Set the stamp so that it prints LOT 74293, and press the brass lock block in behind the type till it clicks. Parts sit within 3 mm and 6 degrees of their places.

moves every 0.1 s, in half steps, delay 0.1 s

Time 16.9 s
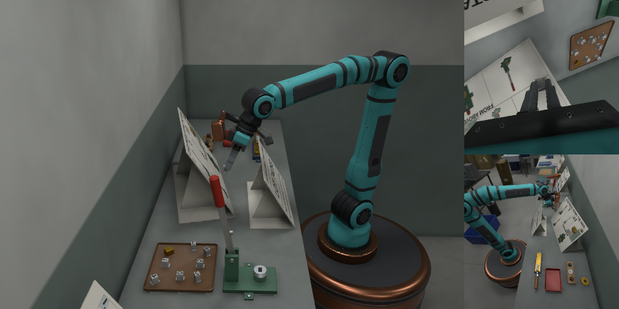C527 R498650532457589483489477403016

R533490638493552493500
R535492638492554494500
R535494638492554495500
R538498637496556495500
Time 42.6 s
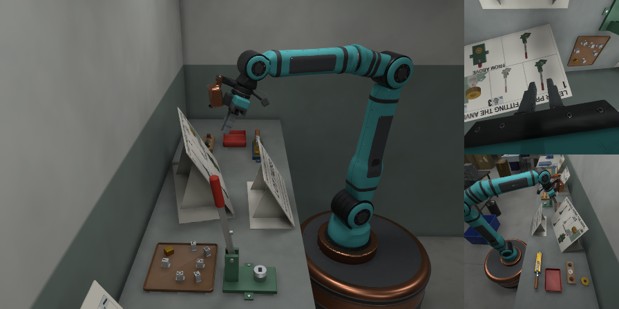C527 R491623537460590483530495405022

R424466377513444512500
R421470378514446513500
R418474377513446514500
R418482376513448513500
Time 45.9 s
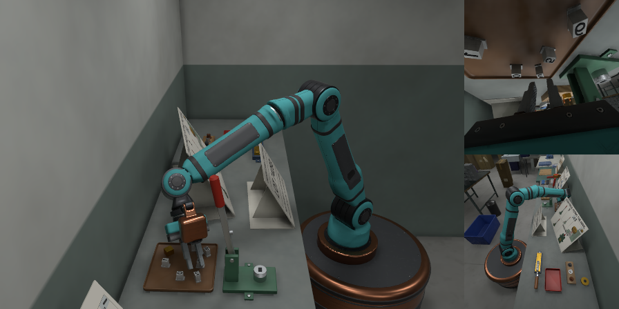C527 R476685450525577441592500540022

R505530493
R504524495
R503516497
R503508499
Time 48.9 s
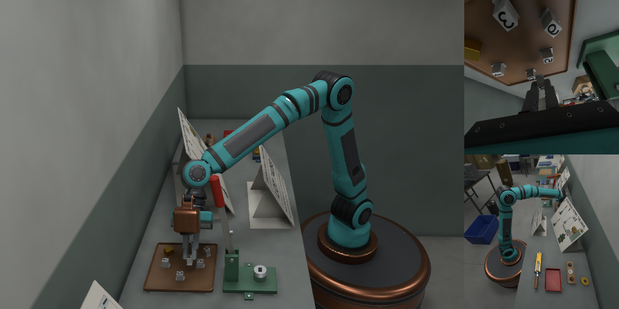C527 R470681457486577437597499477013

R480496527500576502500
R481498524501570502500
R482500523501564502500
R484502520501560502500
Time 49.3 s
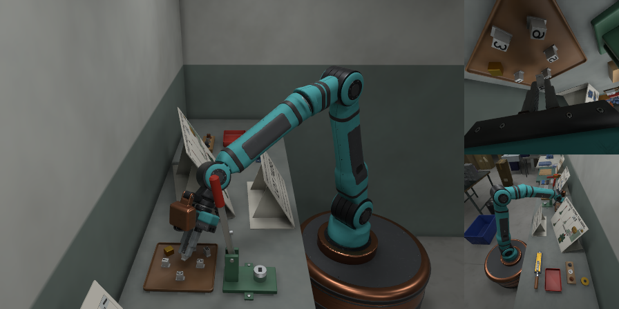C527 R466681461462577448580499440013

R485506520501558502500
R486506520501554501500
R487512518500548500500
R488518516500542500500
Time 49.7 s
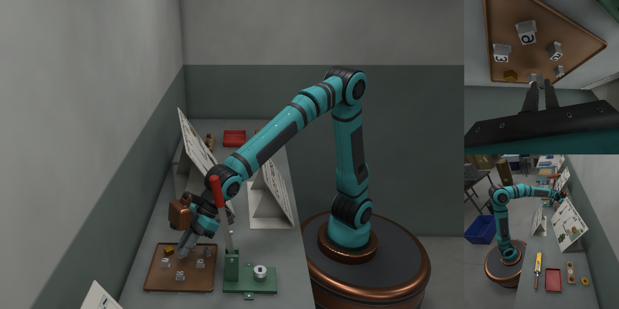C527 R463683464446577465554500416013

R494524510500530500500
R496526507501518503500
R500524504
R503522503
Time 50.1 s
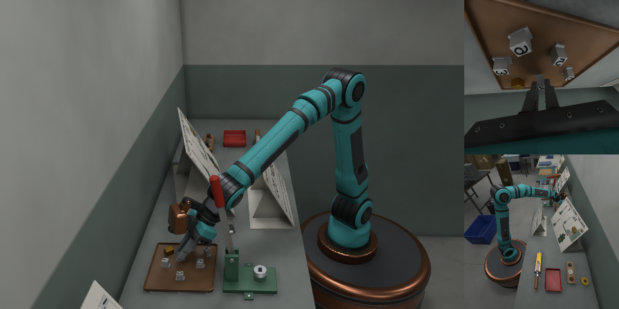C527 R462688466441577475539500408013

R503514503
R502508501
R502502501
R502500501501500498514
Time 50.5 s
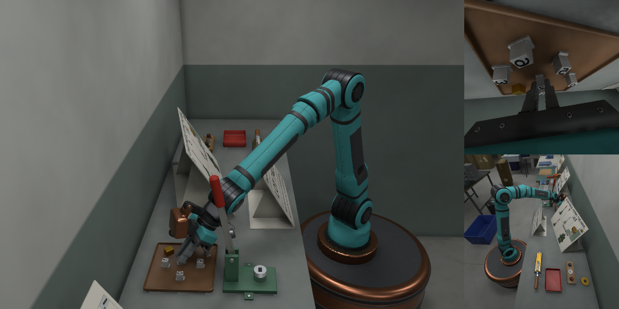C527 R462691466440576475539500408013

R502500501501500498512
hold
hold
hold
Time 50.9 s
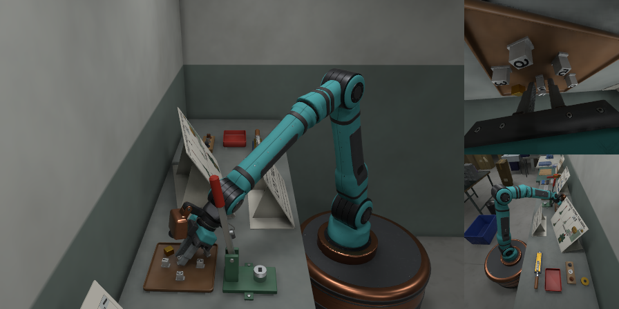C527 R462691466441577476538500408025

R501492503
R501486503
R501476503
R502466501
R502464501500496500500
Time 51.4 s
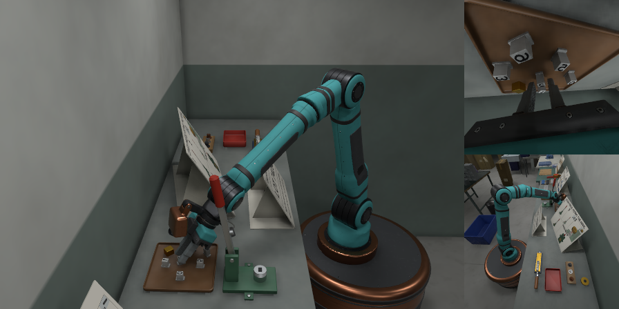C527 R462689466441577476538500408025

R504464502501490498500
R503472503503474493500
R503478503505460489500
R500486504508450488500
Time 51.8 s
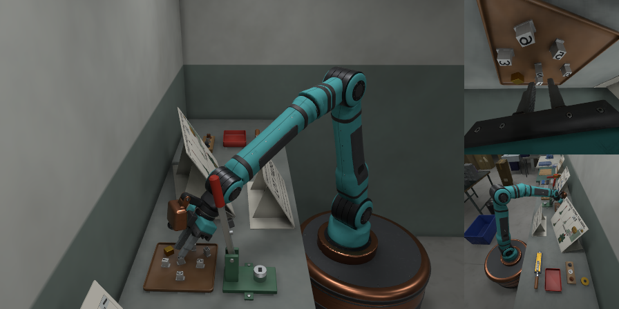C527 R462683466446579471548500412025

R502492504510444487500
R502492504512436486500
R503494503514426486500
R503496503519418488500
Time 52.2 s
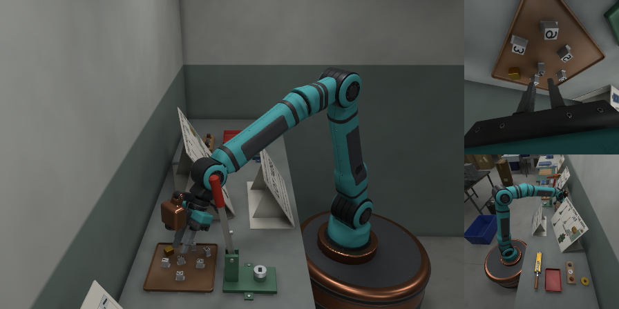C527 R462682466466585460576501435025

R504500502523412488500
R505500504526408490500
R504500505526410494500
R503500505524414499500
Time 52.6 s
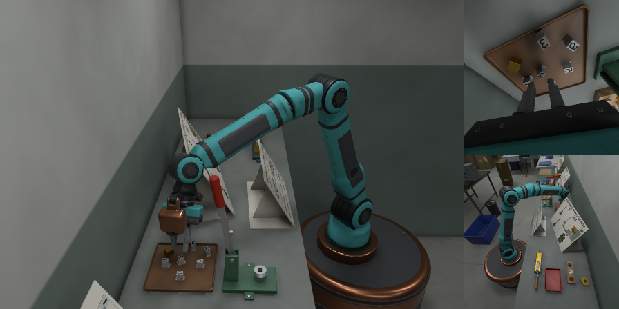C527 R463682467494592462599501486025

R502502506518426501500
R504504506510438501500
R503504505504458499500
R503500505501474498500
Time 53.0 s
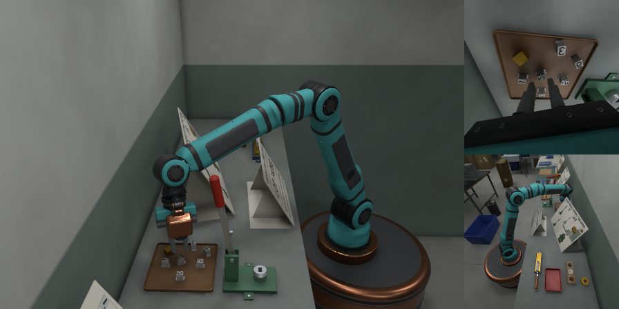C527 R463683467509596472595501531025

hold
R501496503500496500500
hold
hold
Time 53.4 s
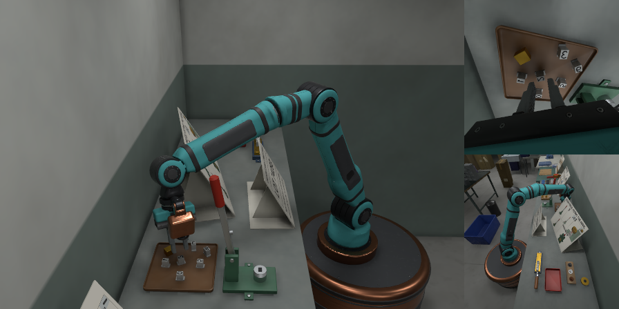C527 R463683467511596473592500538025

hold
R499510502500498500500
R499520502
R499532502
R499532502
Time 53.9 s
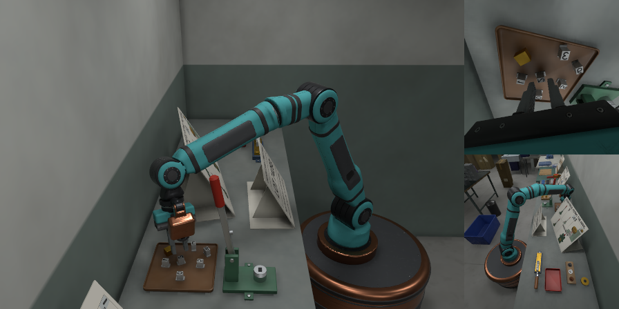C527 R463686467512596473592500539025

R501526503
R502518501
hold
R502502501
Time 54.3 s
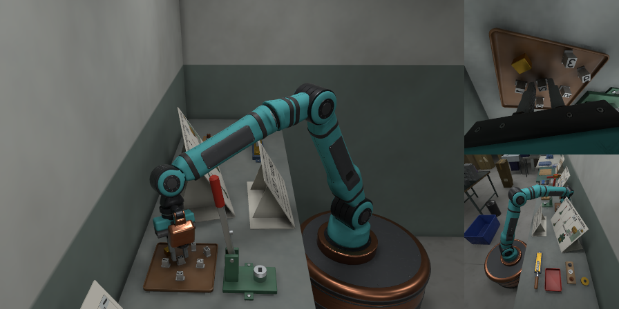C527 R463691467512596473592500539025

hold
R501498503500500500485
hold
hold
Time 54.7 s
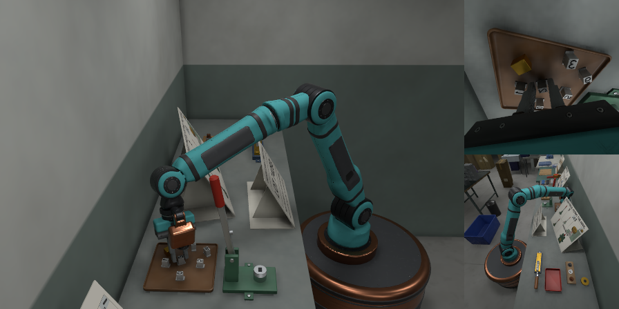C527 R463692467512596473592500539021

hold
R504494502
R504488502500500500493
R502478501
R501464503
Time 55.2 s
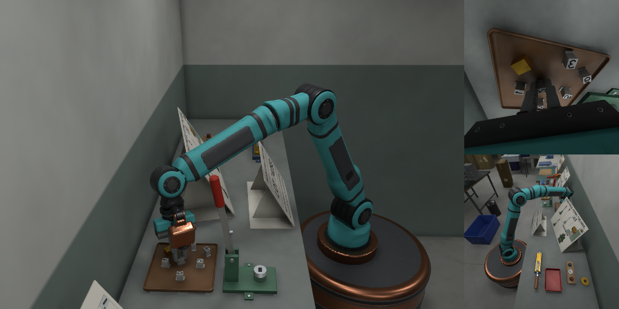C527 R463691467512596473592500539016

R501456503
R503458503
R502468501
R502480501
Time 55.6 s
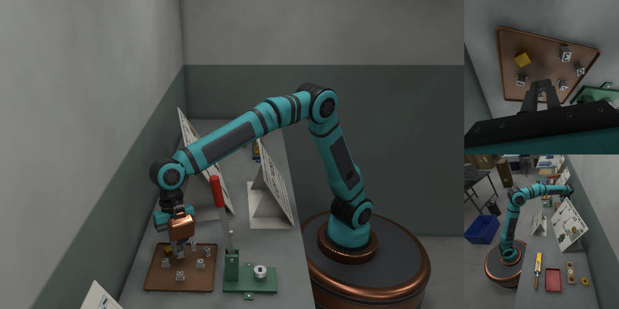C527 R463685467512596473592500539016

hold
hold
hold
R501484503500502500500
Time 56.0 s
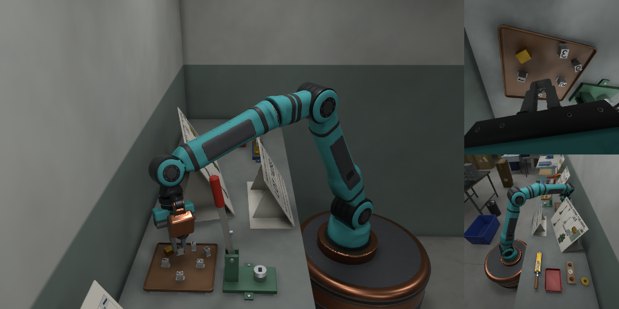C527 R463682467512596473592500539016

R501466503502508501500
R502434505503518503500
R503408508504528506500
R507382515505538510500
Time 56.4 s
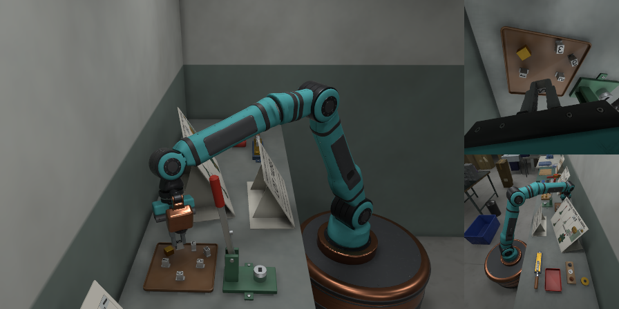C527 R463673468508596474595500530016

R513370525504544514500
R521372540502550519500
R530382554497554520500
R540402572494556520500
